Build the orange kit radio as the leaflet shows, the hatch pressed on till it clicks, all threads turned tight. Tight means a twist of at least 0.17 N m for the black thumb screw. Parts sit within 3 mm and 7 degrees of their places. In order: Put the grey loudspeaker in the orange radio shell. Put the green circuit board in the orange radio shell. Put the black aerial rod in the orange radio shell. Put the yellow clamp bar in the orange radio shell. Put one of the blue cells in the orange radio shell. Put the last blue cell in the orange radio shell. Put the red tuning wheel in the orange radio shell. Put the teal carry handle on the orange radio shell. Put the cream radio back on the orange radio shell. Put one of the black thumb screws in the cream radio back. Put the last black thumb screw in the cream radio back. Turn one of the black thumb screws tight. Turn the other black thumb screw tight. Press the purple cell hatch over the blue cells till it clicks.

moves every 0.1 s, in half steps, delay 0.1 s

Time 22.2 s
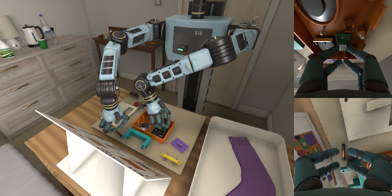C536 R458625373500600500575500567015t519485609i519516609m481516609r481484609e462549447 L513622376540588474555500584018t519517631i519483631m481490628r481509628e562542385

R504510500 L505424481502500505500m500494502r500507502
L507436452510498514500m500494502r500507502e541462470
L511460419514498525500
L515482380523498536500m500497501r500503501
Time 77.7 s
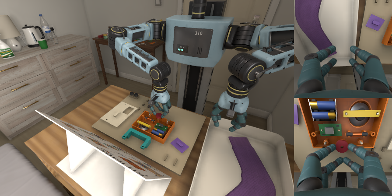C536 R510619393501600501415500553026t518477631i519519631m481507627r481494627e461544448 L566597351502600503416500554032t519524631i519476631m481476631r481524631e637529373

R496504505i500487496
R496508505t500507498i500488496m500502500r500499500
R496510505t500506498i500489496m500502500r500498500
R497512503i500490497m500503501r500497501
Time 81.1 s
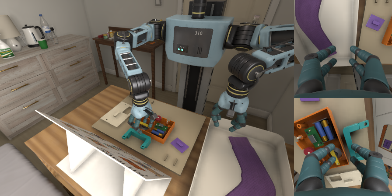C536 R488618368500600501428501431038t519473631i519527631m481526631r481473631e469548441 L566597351502600503416500554032t519524631i519476631m481476631r481524631e637528373

R485502484
hold
hold
hold
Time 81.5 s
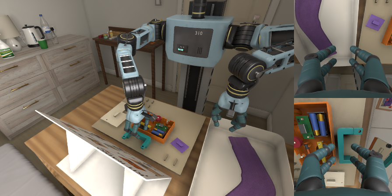C536 R484618364500600501446500416038t519473631i519527631m481526631r481473631e473549438 L566597351502600503416500554032t519524631i519476631m481476631r481524631e637528373

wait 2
R499504502498498499500t500505500i500495500m500496500r500505500
R499508502
R500514504t500505500i500495500m500496500r500505500
R500516504t500504500i500495500m500496500r500505500
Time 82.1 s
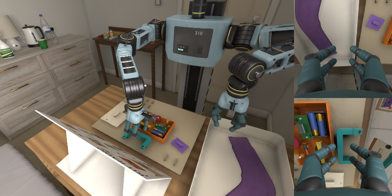C536 R484619363500600500447500415031t519476631i519524631m481524631r481476631e473550438 L566597351502600503416500554032t519524631i519476631m481476631r481524631e637528373

R500516504t500502499i500497499r500503499
R499514502t500508498i500489497m500489498r500511497
R497510501t500503499i500495499m500496499r500504499
R496508499t500508498i500487496m500488496r500512496
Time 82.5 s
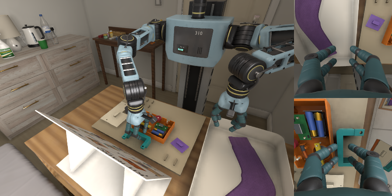C536 R484622364500600500447500415021t519481630i519518630m481519630r481482630e473551438 L566597351502600503416500554032t519524631i519476631m481476631r481524631e637528373

R495504496t500497501i500504501m500503501r500496501
R494504493i500506502r500494503
R493504491t499495502r500490504
R493504491t499496501r500491503
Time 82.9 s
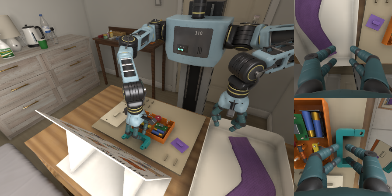C536 R484622363500600500447500415016t519483630i519515630m481515630r481486629e474552438 L566597351502600503416500554032t519524631i519476631m481476631r481524631e637528373

R492506493r500492503
R494506493r500493502
R497508497498500499500t500501500r500494502
Rt500505498i500494498m500495498r500504499
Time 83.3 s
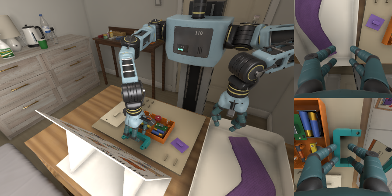C536 R483622361500600500447500415025t518477632i519519631m481518631r481480631e477552436 L567597351502600502416500554032t519524631i519476631m481476631r481524631e637528373

Rt500512496i500485495m500486495r500514496
Rt500518493i500477490m500478491r500523491
Rt500517494i500479490m500480491r500523491
R497502501t500506498i500492496m500493497r500509496
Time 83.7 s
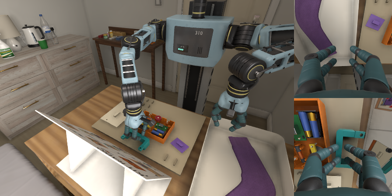C536 R483623361500600500447500415004t518486629i519507627m481507627r481490627e477553436 L566597351502600503416500554032t519524631i519476631m481476631r481524631e637528373

Rt500498501i500505502m500502501r500499501
Rt500496502i500508504m500505502r500496502
Ri500509504m500506503r500495503
Rt500497502i500508503m500506502r500494503
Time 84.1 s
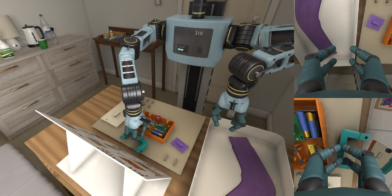C536 R483623361500600500447500415001t518488628i519505626m481507627r481493626e477553436 L566597351502600503416500554032t519524631i519476631m481476631r481524631e637528373

Rt500497501i500508503m500505502r500493503
R499500504t500493501i500516504m500510502r500485504
R499496504t500494501i500511503m500509502r500482505
R500492504r500481505
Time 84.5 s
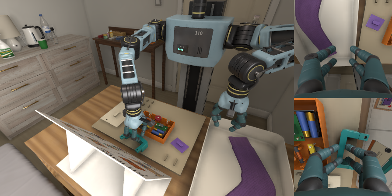C536 R482623361500600500447499415015t518483630i519514630m481514630r481491627e477553436 L566597351502600503416500554032t519524631i519476631m481476631r481524631e637528373

R503490503500506500500r500482505
R503488503500512500500r500487503
R504486501500520500500r500500499
R506490502500524500500r500506498
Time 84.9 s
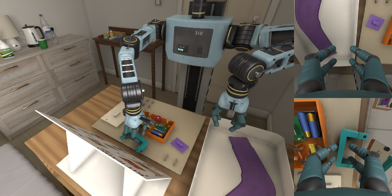C536 R483621361500600500445500417026t518479631i519521631m481521631r481472633e477552436 L566597351502600503416500554032t519524631i519476631m481476631r481524631e637528373

R506494500500524500500r500508498
R506498502498522499500
R504500501r500503500
R501502503498508499500
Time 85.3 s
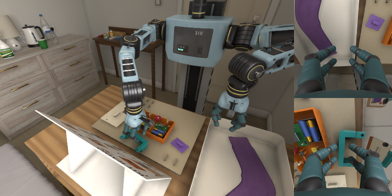C536 R484620360500600500435500424026t518479631i519521632m481521631r481478631e477551436 L566597351502600503416500554032t519524631i519476631m481476631r481524631e637528373

R501500503500504500500
hold
hold
R499500504
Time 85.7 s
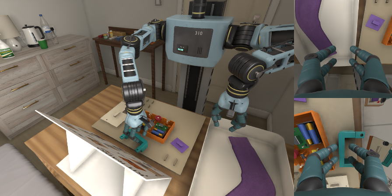C536 R484621360500600499432499427026t518479631i519521632m481521631r481479631e477552436 L566597351502600503416500554032t519524631i519476631m481476631r481524631e637528373

R499500504
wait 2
R500506504
R502514507501502498500
R502520507
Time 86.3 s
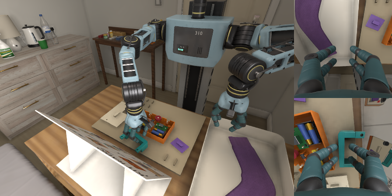C536 R484621360500600500432500427026t518479631i519521632m481521631r481479631e477552436 L566597351502600503416500554032t519524631i519476631m481476631r481524631e637528373

R500520506
R500518504
R500514504
R501510503
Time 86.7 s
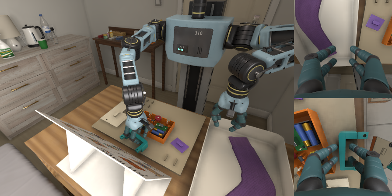C536 R484624361501600500431501427026t518479631i519521632m481521631r481479631e478553436 L566597351502600503416500554032t519524631i519476631m481476631r481524631e637528373

hold
hold
hold
hold
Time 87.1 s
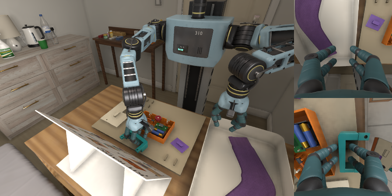C536 R484626360501600500431500427026t518479631i519521632m481521631r481479631e478554436 L566597351502600503416500554032t519524631i519476631m481476631r481524631e637528373

Rt500504500i500494499m500495500r500505500
R499498504500502500500
Rt500504500i500494500m500495500r500505500
R500498504500500500500t500504500i500495500m500495500r500505500
Rt500504500i500495500m500495500r500505500
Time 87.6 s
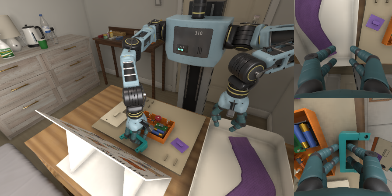C536 R484626360501600500431501428016t518483631i519516631m481516631r481483631e478554436 L566597351502600503416500554032t519524631i519476631m481476631r481524631e637528373

Rt500504500i500495500m500495500r500505500
Rt500502499i500495498m500495498r500505498
R499496504t500508497i500486494m500486494r500514494
R499482504t500514494i500478489m500478489r500522489
R499464504t500515493i500477488m500477488r500524488
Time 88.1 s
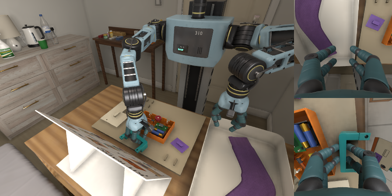C536 R484625361500600500431500428012t518485631i519513631m481514631r481486631e478554436 L566597351502600503416500554032t519524631i519476631m481476631r481524631e637528373

R502446505
R505438510
R518450526500496500500
R533470544500494500500
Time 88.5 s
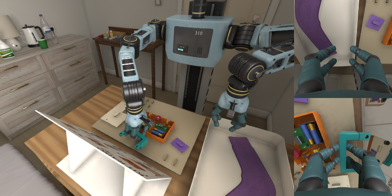C536 R484619361500600500431500428010t518487630i519513631m481513631r481487631e476551436 L566597351502600503416500554032t519524631i519476631m481476631r481524631e637528373

R556486574500490500500
R575494598500486500500
R591498617500484500500e442474547 Le496500499
R600498627501482498500e452476544
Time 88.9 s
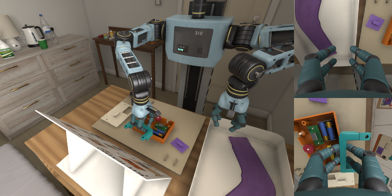C536 R491615370500600499434499424010t518487630i519513631m481513631r481487631e468547442 L566597351502600503416500554032t519524631i519476631m481476631r481524631e637528373

R601498629503482499500e467478532
R595500623503482499500
R579500604503486499500
R560500580503488499500
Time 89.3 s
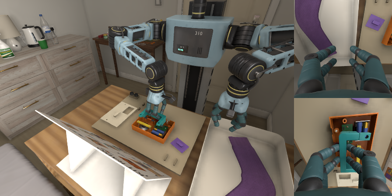C536 R507615389500600499442499418010t518487630i519513631m481513631r481487631e461543448 L566597351502600503416500553032t519524631i519476631m481476631r481524631e637529373

R539506551
R521514529
R510524514
R504530508
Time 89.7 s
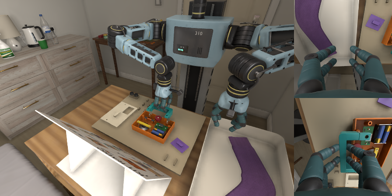C536 R515616398500600500446499416010t518487630i519513631m481513631r481487631e460542449 L566597351502600503416500554032t519524631i519476631m481476631r481524631e637529373

R501526503
R501518503
R501510503
hold
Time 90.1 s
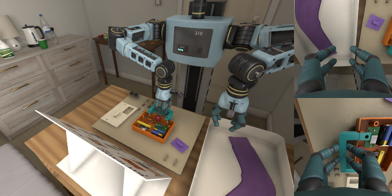C536 R515620399500600500446500416010t518487630i519513631m481513631r481487631e460544449 L566597351502600503416500554032t519524631i519476631m481476631r481524631e637529373

R499502502
hold
hold
hold
R499504502
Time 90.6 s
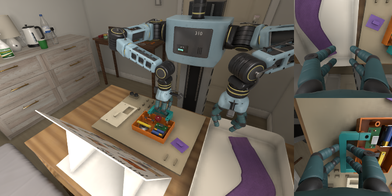C536 R515621399500600500447500416010t518487630i519513631m481513631r481487631e461545448 L566597351502600503416500554032t519524631i519476631m481476631r481524631e637529373

R498508499
R498512499
R498514499
R499514502
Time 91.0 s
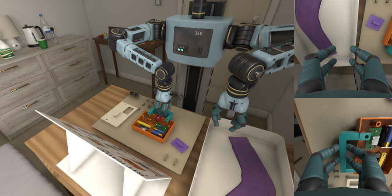C536 R515622399500600500447500415010t518487630i519513631m481513631r481487631e461545448 L566597351502600503416500554032t519524631i519476631m481476631r481524631e637529373

R499514502
R499514502
R499514502
hold
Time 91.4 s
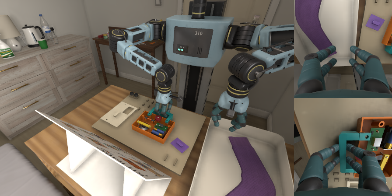C536 R515625399500600500446500416010t518486630i519513631m481513630r481487631e461547448 L566597351502600503416500554032t519524631i519476631m481476631r481524631e637529373

hold
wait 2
Rt500507497i500488495m500488495r500512495
Rt500499500i500499500m500499500r500499500
Rt500498500i500502500m500502500r500498500
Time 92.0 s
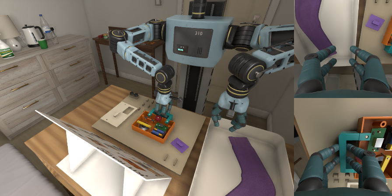C536 R515626399500600500446500416011t518486630i519513631m481513631r481486631e461547448 L566597351502600503416500554032t519524631i519476631m481476631r481524631e637529373

R499496502t500497500i500504500m500504500r500497500
R499482502
R499466504
R494460504500504500500i500502500m500502500r500498500
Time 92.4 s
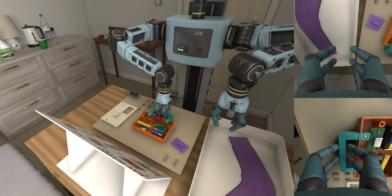C536 R515624398500600500446500416018t518482630i519516631m481516631r481483631e461547448 L566597351502600503416500554032t519524631i519476631m481476631r481524631e637529373

R485464505500510500500i500502500m500502500
R461476507500528500500t500499500
R433488509500550500500
R395496512500578500500i500501500
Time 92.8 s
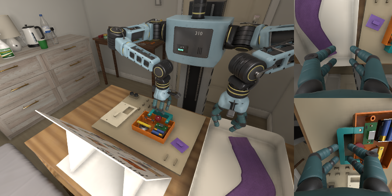C536 R512619399500600500440500420020t518482630i519518631m481518631r481481631e459544450 L566597351502600503416500554032t519524631i519476631m481476631r481524631e637529373

R366498516500598500500
R347498516500614500500e448492583
R338500517500620500500
R335500514500624500500
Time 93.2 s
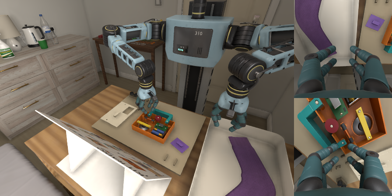C536 R491619401501600500408501462021t518481630i519519631m481519631r481481631e451544461 L566597351502600503416500554032t519524631i519476631m481476631r481524631e637529373

R335500514500624500500
R346500511499616502500
R362500511501604503500
R395500508501580503500
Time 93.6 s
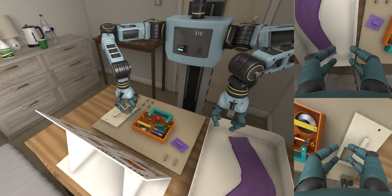C536 R466619402501600499404501527021t518481630i519519631m481519631r481481631e445544473 L566597351502600503416500554032t519524631i519476631m481476631r481524631e637529373

R426498505501556503500
R458500504499532502500
R480500501
R493502502
